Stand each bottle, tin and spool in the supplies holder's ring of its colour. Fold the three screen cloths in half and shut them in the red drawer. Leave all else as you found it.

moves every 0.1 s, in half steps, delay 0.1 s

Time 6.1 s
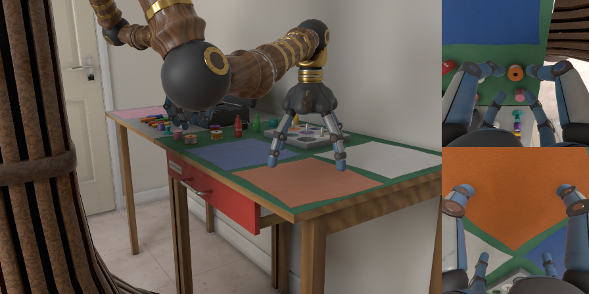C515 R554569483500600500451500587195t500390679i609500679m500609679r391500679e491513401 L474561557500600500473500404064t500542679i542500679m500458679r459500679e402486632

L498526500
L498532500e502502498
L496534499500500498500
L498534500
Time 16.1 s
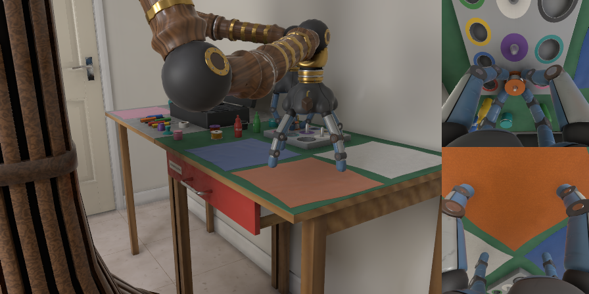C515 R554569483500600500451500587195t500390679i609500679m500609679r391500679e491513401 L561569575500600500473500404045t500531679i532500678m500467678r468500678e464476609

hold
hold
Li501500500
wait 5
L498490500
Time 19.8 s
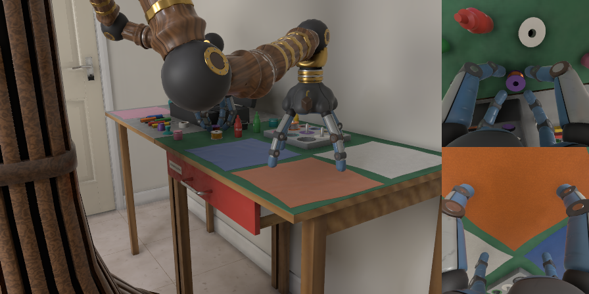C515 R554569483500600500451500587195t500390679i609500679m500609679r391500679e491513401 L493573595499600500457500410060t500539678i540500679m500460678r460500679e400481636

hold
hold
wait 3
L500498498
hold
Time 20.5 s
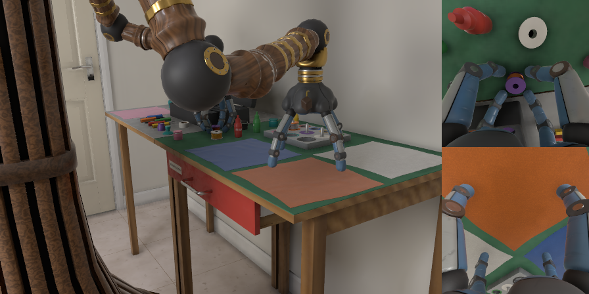C515 R554569483500600500451500587195t500390679i609500679m500609679r391500679e491513401 L493574595500600500457500410060t500539678i540500679m500460678r460500679e400482635

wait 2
Lt500495500i495500500m500505500r506500500
Lt500490500i489500500m500510500r511500500
Lt500489500i488500500m500511500r512500500
Lt500489500i488500500m500511500r513500500
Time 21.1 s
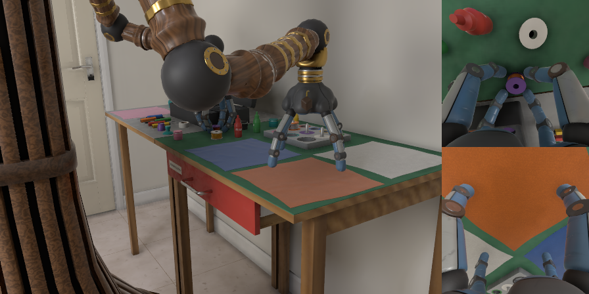C515 R554569483500600500451500587195t500390679i609500679m500609679r391500679e491513401 L493574595500600500457500410055t500536679i537500679m500462679r463500679e400482635

Lt500489500i488500500m500512500r511500500
Lt500499500i498500499m500504500r502500499
Lt500497497i494500495m500505496r507500495
Lt500493495i488500492m500511493r513500492
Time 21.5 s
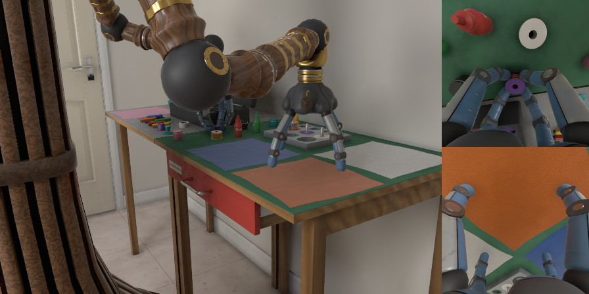C515 R554569483500600500451500587195t500390679i609500679m500609679r391500679e491513401 L493573594500600500457500410034t500526680i527500681m500472680r473500681e400482635

Lt500490494i484500492m500514492r516500491
Lr515500492
Lm500513494r515500493
Lt500491496
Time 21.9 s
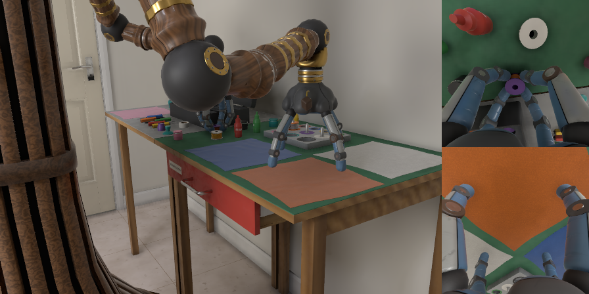C515 R554569483500600500451500587195t500390679i609500679m500609679r391500679e491513401 L493574595500600500457500410033t500526678i527500678m500473678r474500678e400482635

hold
hold
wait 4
L498492500
L498484500
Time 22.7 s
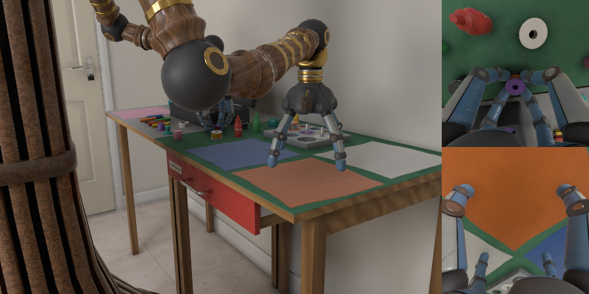C515 R554569483500600500451500587195t500390679i609500679m500609679r391500679e491513401 L493574595500600500457500410033t500526678i527500678m500473678r474500679e400482635

L498470500
L498460498
L498448498
L500438498e507476516
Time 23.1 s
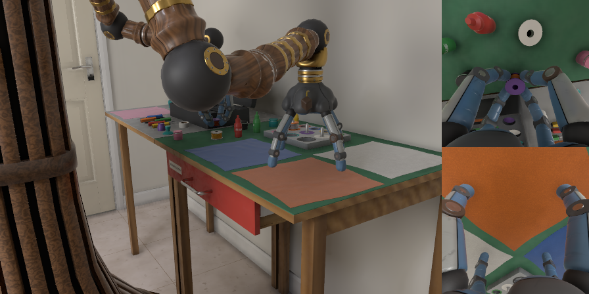C515 R554569483500600500451500587195t500390679i609500679m500609679r391500679e491513401 L493567594500600500457500410033t500526678i527500678m500473678r474500679e399480636

L509430496e517474518
L520432490e532480513
L543452478500496500500e557494501
L565474470500494500500e577502491
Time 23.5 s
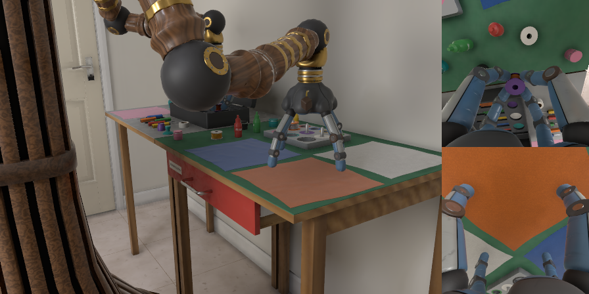C515 R554569483500600500451500587195t500390679i609500679m500609679r391500679e491513401 L497552593500600500457500410033t500526678i527500678m500473678r474500679e402475639

L574490466500494502500i486501493r515501493
L576498466500494500500
L576500466500494498500
L576498466500494498500e581502473
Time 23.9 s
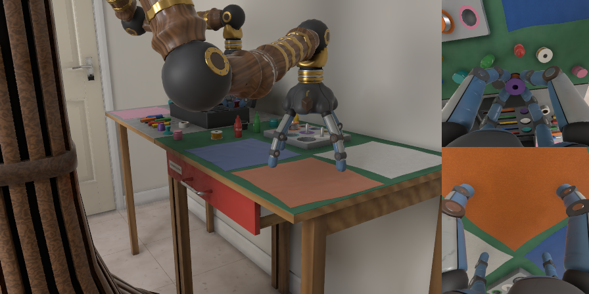C515 R554569483500600500451500587195t500390679i609500679m500609679r391500679e491513401 L513551586499600500462499408033t500526678i527500678m500473678r474500679e419477636

L574498466500494498500e581496473
L574498466500494498500e577496471
L576498466500494498500e576496466
L576498468501494496500e575494464
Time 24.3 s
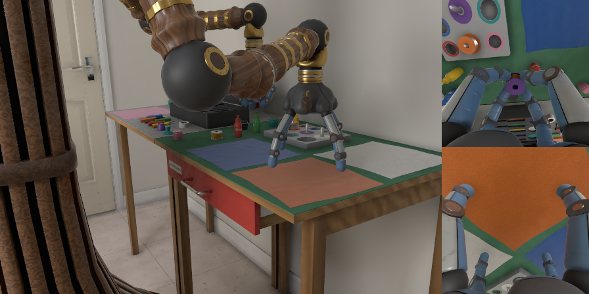C515 R554569483500600500451500587195t500390679i609500679m500609679r391500679e491513401 L528550579499600500466499406033t500526678i527500678m500473678r474500679e437476629

L576500468501494496500e573492464
L576498468500494498500e573490460
L576498468500494498500e572486455
L576498468501494496500e568484455
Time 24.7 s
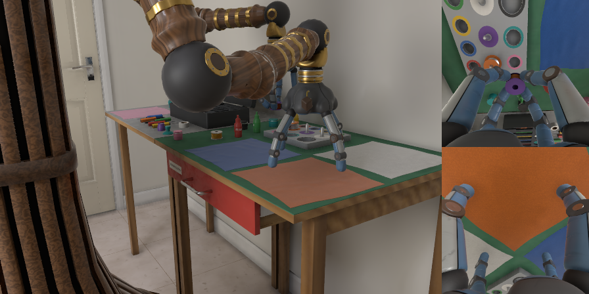C515 R554569483500600500451500587195t500390679i609500679m500609679r391500679e491513401 L548550570499600500471499404033t500526678i527500678m500473678r474500679e454475620

L573498470501496496500e566482454
L569500471e563482451
L562508476e555484452
L549518479
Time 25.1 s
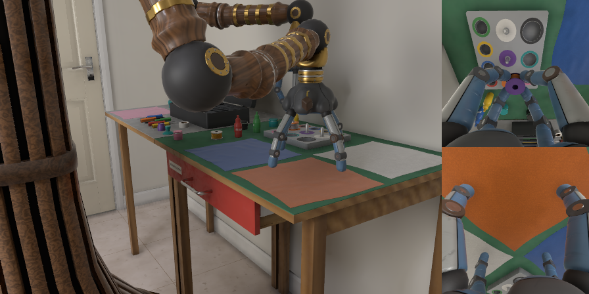C515 R554569483500600500451500587195t500390679i609500679m500609679r391500679e491513401 L564551563499600500473500404033t500526678i527500678m500473678r474500679e469471609

L529528489
L511534498
L500528502
L498516502
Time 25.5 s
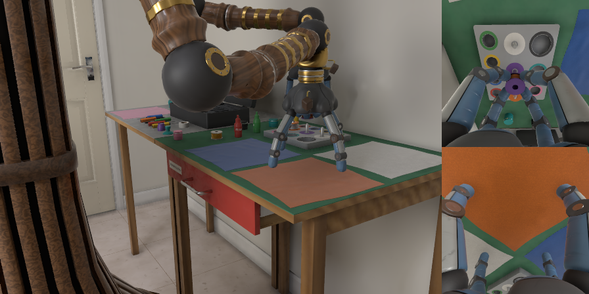C515 R554569483500600500451500587195t500390679i609500679m500609679r391500679e491513401 L570557560499600500473500404033t500526678i527500678m500473678r474500679e475470601

L498506502
hold
hold
Lr514502493
hold
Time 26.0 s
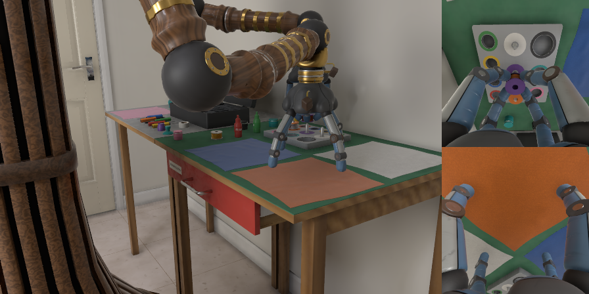C515 R554569483500600500451500587195t500390679i609500679m500609679r391500679e491513401 L570559560500600500473500404033t500526678i527500678m500473678r474500679e474472601

hold
L495498503
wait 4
L496500501
L496502501
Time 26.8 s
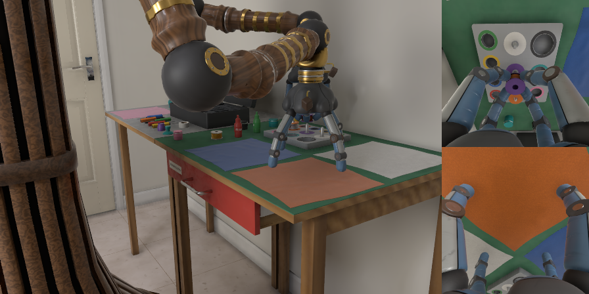C515 R554569483500600500451500587195t500390679i609500679m500609679r391500679e491513401 L570559561500600500473500404033t500526678i527500678m500473678r474500679e474472601

L498504500
L498506500
L496508499
L496508501
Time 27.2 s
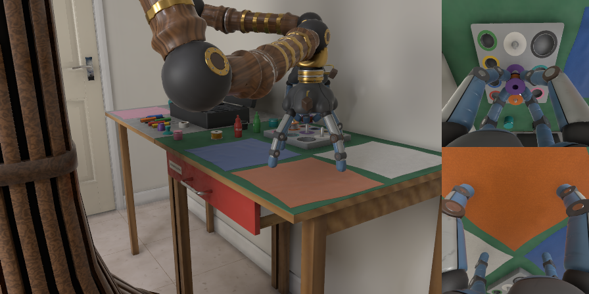C515 R554569483500600500451500587195t500390679i609500679m500609679r391500679e491513401 L570561561500600500473500404033t500526678i527500678m500473678r474500679e474472600

L498508502
L498510500
L496510499
L496510499
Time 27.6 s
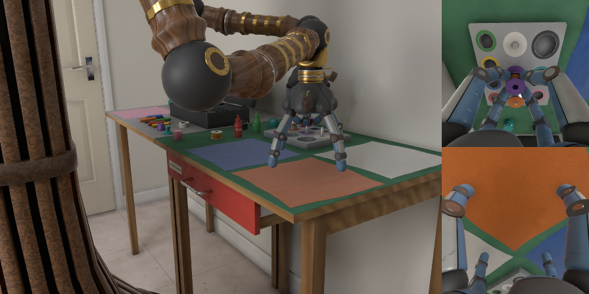C515 R554569483500600500451500587195t500390679i609500679m500609679r391500679e491513401 L570563561500600500473500404033t500526678i527500678m500474678r474501679e474473599

L498508502
L498508502
L498508502e507496495
L496508499
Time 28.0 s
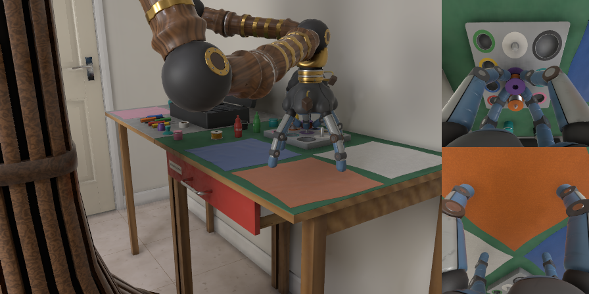C515 R554569483500600500451500587195t500390679i609500679m500609679r391500679e491513401 L570565561500600500473500404033t500526678i527500678m500473678r474501679e474474599

L498508502
L498508502
L498506500
L496504499t500490495i486502494
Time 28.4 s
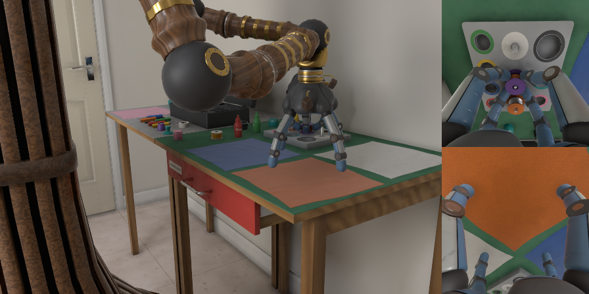C515 R554569483500600500451500587195t500390679i609500679m500609679r391500679e491513401 L570568561500600500473500404033t500527678i527500678m500474678r474501679e474474598

L496502501
hold
L498500502
hold
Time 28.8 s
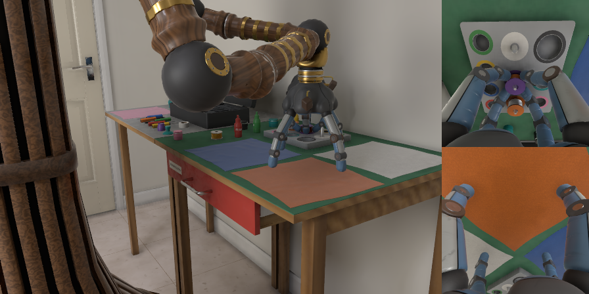C515 R554569483500600500451500587195t500390679i609500679m500609679r391500679e491513401 L570569561500600500473500404033t500526678i527501679m500474678r474501679e474475598

hold
Lt500495498i493501497m500506497r507500497
Lt500501500i499500500m500501500r501500500
Li501500500m500499500r499500500
Lt500501500i502500500m500498500r499500500
Lt500502500i502500500m500498500r498500500
Lt500503500i503500500m500497500r497500500
Lt500509500i508500500m500492500r491500500
Lt500510500i510500500m500490500r489500500
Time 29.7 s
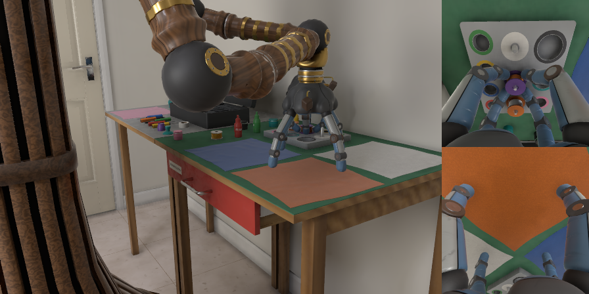C515 R554569483500600500451500587195t500390679i609500679m500609679r391500679e491513401 L570569561500600500473500404040t500530679i530501679m500471678r471500679e474475598

Lr492500500
hold
hold
hold
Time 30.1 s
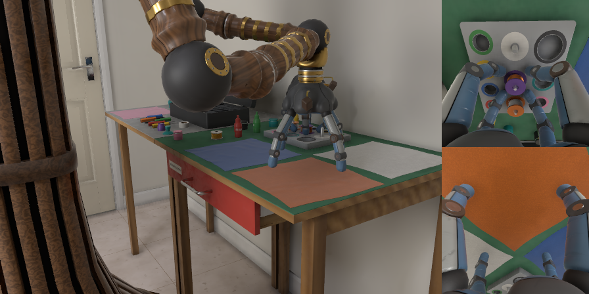C515 R554569483500600500451500587195t500390679i609500679m500609679r391500679e491513401 L570569561500600500473500404060t500540679i539501679m500461679r461500679e474475598

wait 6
L496492501
L496484501
L498470500
L498458500
L496446501
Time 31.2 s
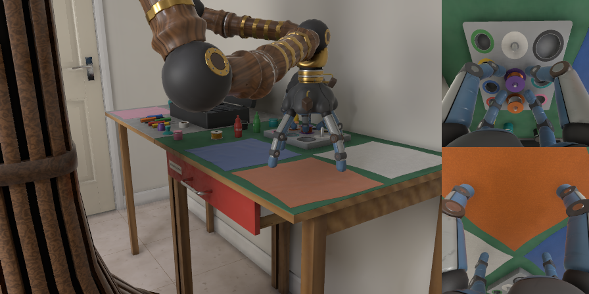C515 R554569483500600500451500587195t500390679i609500679m500609679r391500679e491513401 L570566561500600500473500404060t500540679i539501679m500461679r461500679e474474599

L487440502e502478521
L469444504e487484532
L448454506e469496541
L427474510500506502500
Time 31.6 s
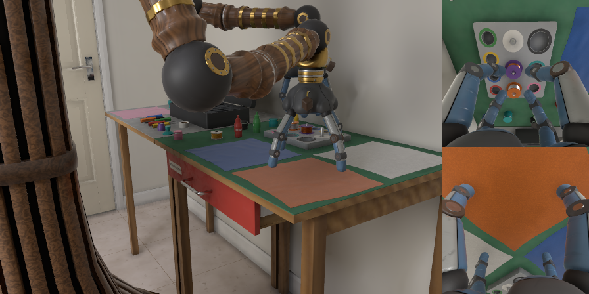C515 R554569483500600500451500587195t500390679i609500679m500609679r391500679e491513401 L567554561501600500473500404060t500540679i540501679m500461679r461500679e472471605

L416490510500510502500
L413498509500512502500
L413500509500514502500e441514539
L413502509500514502500e441510539
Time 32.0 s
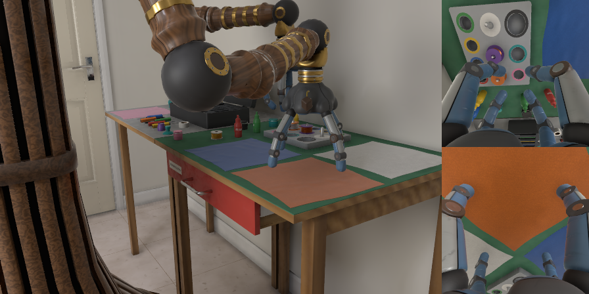C515 R554569483500600500451500587195t500390679i609500679m500609679r391500679e491513401 L552550563501600500468501405060t500540679i540501679m500461679r461500679e459475616

L412500511499512504500e440510535
L412500511499512504500e439510531
L412500511500514502500e437508530
L413502509500514502500e437506528
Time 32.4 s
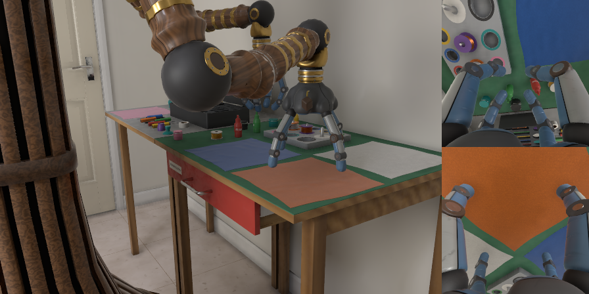C515 R554569483500600500451500587195t500390679i609500679m500609679r391500679e491513401 L534550566501600500459501409060t500540679i540501679m500461679r461500679e444477624

L413502509499514504500e438504526
L413500509499512504500e436502526
L414502509500510502500e434500525
L414508509500506502500e433500521
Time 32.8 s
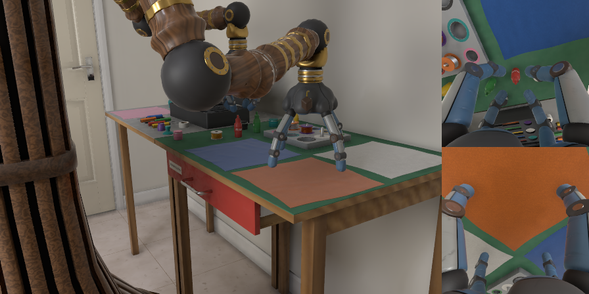C515 R554569483500600500451500587195t500390679i609500679m500609679r391500679e491513401 L515550568501600500449500414060t500540679i540501679m500461679r461500679e429478631

L419516508e436502516
L442538507
L465560503
L484568501
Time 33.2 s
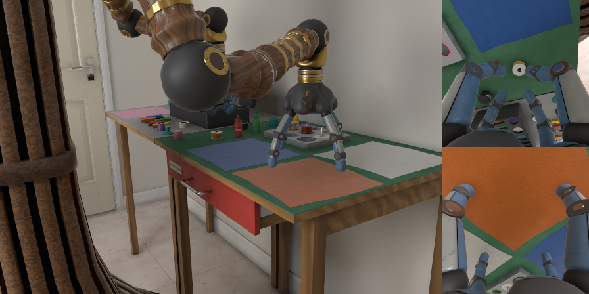C515 R554569483500600500451500587195t500390679i609500679m500609679r391500679e491513401 L498553571501600500446500416060t500540679i540501679m500461679r461500679e414479635

L496566499
L498554498
L496542497e502508492
L498528500
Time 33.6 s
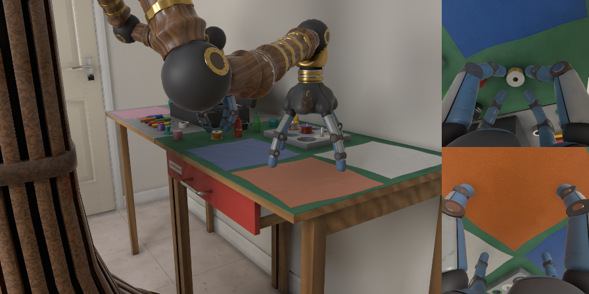C515 R554569483500600500451500587195t500390679i609500679m500609679r391500679e491513401 L495569571499600500446499416060t500540679i540501679m500461679r461500679e412484632

L498516502
L498506500
hold
hold
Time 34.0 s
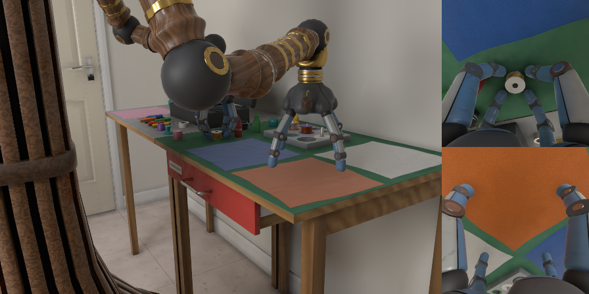C515 R554569483500600500451500587195t500390679i609500679m500609679r391500679e491512401 L495574571499600500446500416060t500540679i540501679m500461679r461500679e412485631

hold
hold
L500500498
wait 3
Lt500495500i494499500m500505500r506500500
Lt500489500i488499500m500510500r512500500
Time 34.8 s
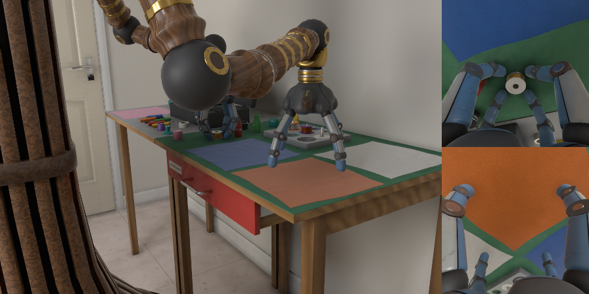C515 R554569483500600500451500587195t500390679i609500679m500609679r391500679e491512401 L495574571500600500446500416059t500540679i539501679m500461678r461500679e412485631

Lt500488500i487500500m500511500r513500500
Lt500488500i487500499m500512500r513500499
Lt500489500i494500499m500512500r506500499
Lt500498499i496500498m500502499r504500498
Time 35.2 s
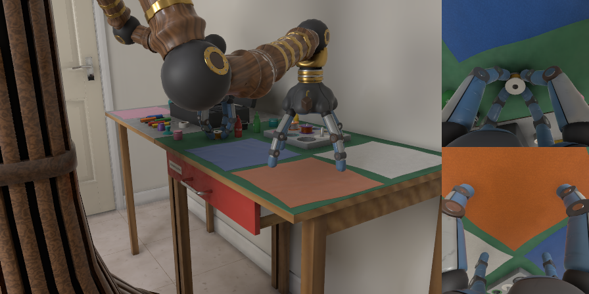C515 R554569483500600500451500587195t500390679i609500679m500609679r391500679e491512401 L495574571500600500446500416035t500527680i528500680m500472680r473500680e412485631

L498500500t500495496i490501495m500507495r510500495
Lt500492494i484501492m500512492r515500492
Lt500490495i484501492m500514493r516500492
Lt500491495i484500492m500512494
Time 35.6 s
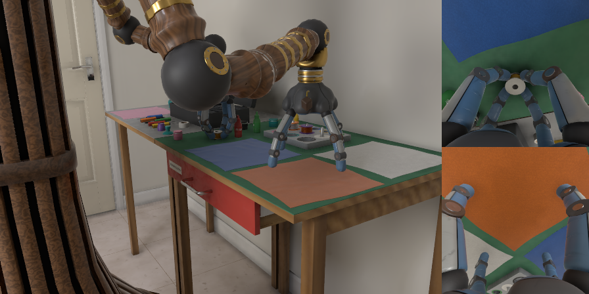C515 R554569483500600500451500587195t500390679i609500679m500609679r391500679e491512401 L495574571500600500446500416034t500527679i527500679m500473678r474500679e412485631

Lt500494496i489500494m500508496r510500495
Lt500494497i489500495r510501495
hold
hold
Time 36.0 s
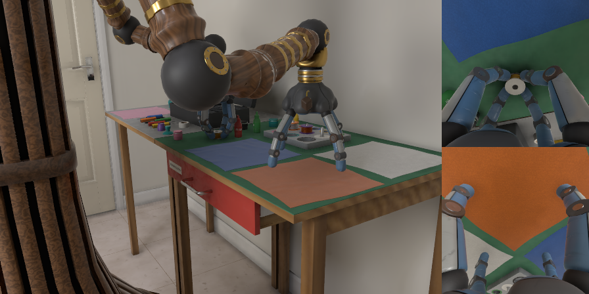C515 R554569483500600500451500587195t500390679i609500679m500609679r391500679e491512401 L495574571500600500446500416034t500527678i527500679m500473678r474500679e412485631

hold
hold
L498492500
L498482500
L498470500
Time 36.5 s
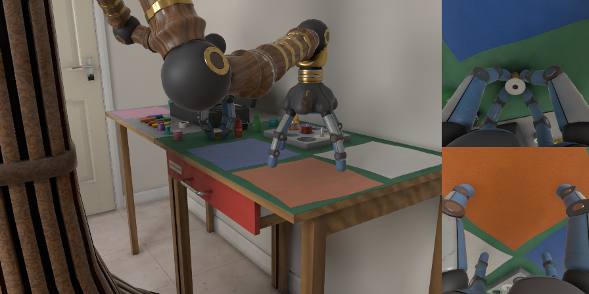C515 R554569483500600500451500587195t500390679i609500679m500609679r391500679e491512401 L495573571500600500446500416034t500527679i527500679m500473678r474500679e412485631

L498458498
L498446500
L500436498e511478516
L509430496e524476515
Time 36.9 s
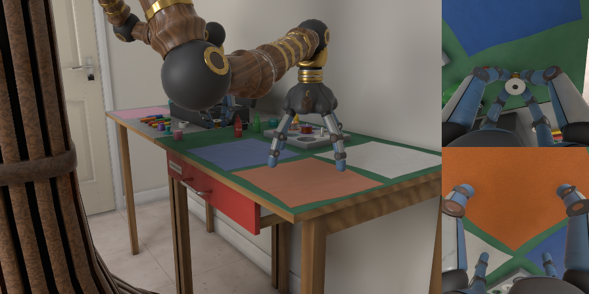C515 R554569483500600500451500587195t500390679i609500679m500609679r391500679e491512401 L495564571500600500446500416034t500527679i527500679m500473678r474500679e412483633

L526432493t500492496i486500493m499510495r512501494e537482507
L550452486500496500500t500491496i485500493m499511495r514501494e557494491
L572476478500492500500t500490495i484500492m499512494r515501493e576502478
L580492475500490500500
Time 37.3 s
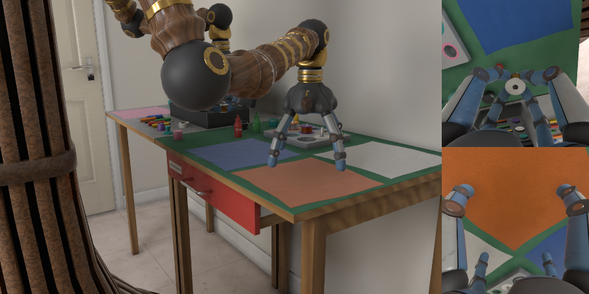C515 R554569483500600500451500587195t500390679i609500679m500609679r391500679e491513401 L503550568500600500448500414034t500527678i527500679m500473678r474500679e419479634

L583498474500490500500t500492496i486500494m500510495r513501494
L582498476500488498500t500491496i485500493m500512494r515501493
L582498476500488498500e576496466
L580498475500490498500e576490466
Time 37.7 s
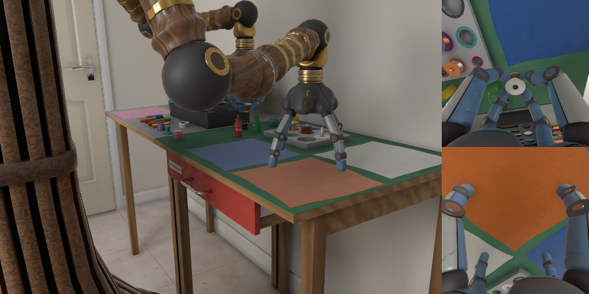C515 R554569483500600500451500587195t500390679i609500679m500609679r391500679e491513401 L522550563499600500456499410034t500527678i527500679m500473678r474500679e437480626

L582500478500490498500i485501493e573490462
L584500478501490496500e569490459
L584498478501490496500e569486459
L582498478501490496500e568484457
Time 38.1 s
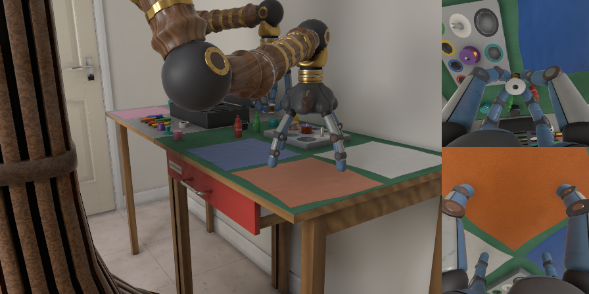C515 R554569483500600500451500587195t500390679i609500679m500609679r391500679e491513401 L540550557499600500463499407034t500527678i527500679m500473678r474501679e453478617

L582498478501490496500e567482452
L582498478501488496500e565480450
L582498478501490496500e564478447
L580498479501494496500e564474446
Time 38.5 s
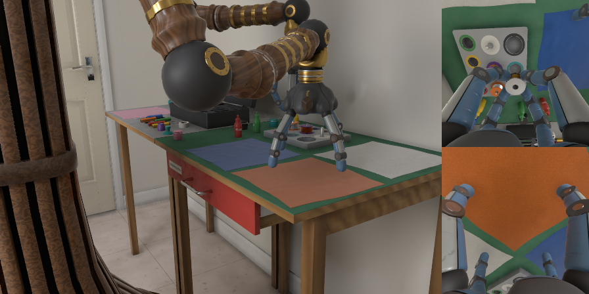C515 R554569483500600500451500587195t500390679i609500679m500609679r391500679e491513401 L557550552499600500470499405034t500527678i527500679m500473678r474501679e468474606

L575500480
L568508485
L556520487
L532530494
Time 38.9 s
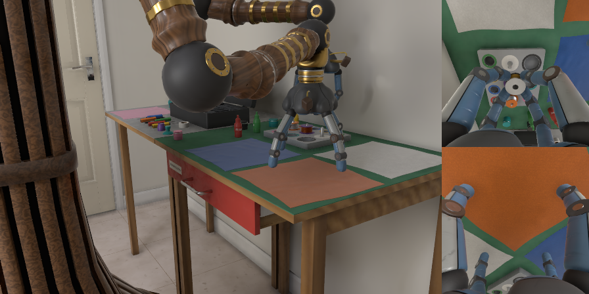C515 R554569483500600500451500587195t500390679i609500679m500609679r391500679e491513401 L575552546499600500473500404034t500527678i527500679m500473678r474501679e481468593

L512536500
L501530504
L497516504
L496506501
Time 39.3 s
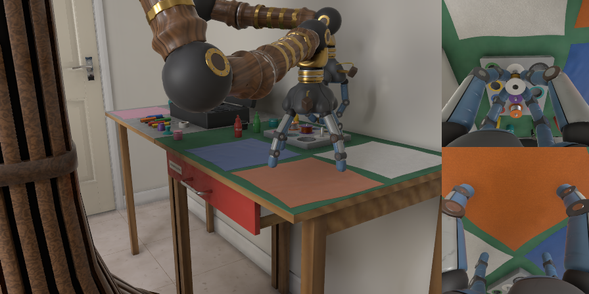C515 R554569483500600500451500587195t500390679i609500679m500609679r391500679e491513401 L579559545500600500472500404034t500527678i527500679m500473678r474501679e484469586

hold
L498498502t500493496i489500495m500506497r510502495
hold
hold
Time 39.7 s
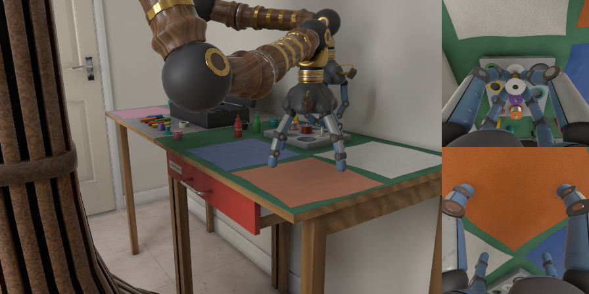C515 R554569483500600500451500587195t500390679i609500679m500609679r391500679e491513401 L579559545500600500472500404034t500527678i527500679m500473678r474501679e484470586

Lt500493497i489501495m500507497
L496498501
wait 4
L496498501
L495500503
L495504503
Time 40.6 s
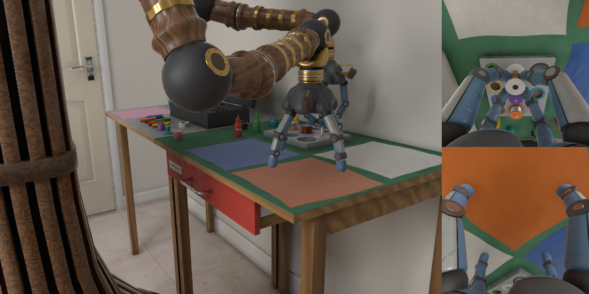C515 R554569483500600500451500587195t500390679i609500679m500609679r391500679e491513401 L578559545500600500472500404035t500527678i527500679m500473678r473501678e484470587

L498506502
L498508500
L496508499
L496508499e508494491
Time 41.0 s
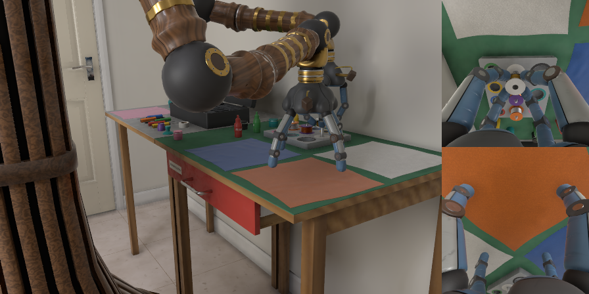C515 R554569483500600500451500587195t500390679i609500679m500609679r391500679e491513401 L578561546500600500472500404035t500527678i527500679m500473678r473501678e483471586

L498508502
L497508504
L496510501
L498508502
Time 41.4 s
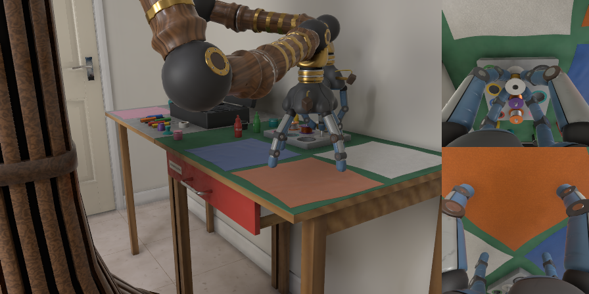C515 R554569483500600500451500587195t500390679i609500679m500609679r391500679e491512401 L578564545500600500472500404035t500527678i527500679m500473678r473501678e484470585

L498508502
L496508501
L496508501500498500500
L496510501
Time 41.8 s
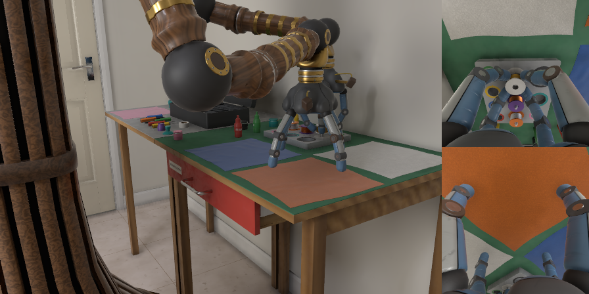C515 R554569483500600500451500587195t500390679i609500679m500609679r391500679e491512401 L578566545500600500472500404035t500527678i527500679m500473678r473501678e484471584

L498510502500500500500
L498506502t500491496i486501494m500509496r513501495
L496504501i486501493m500510495r514501494
L496502501
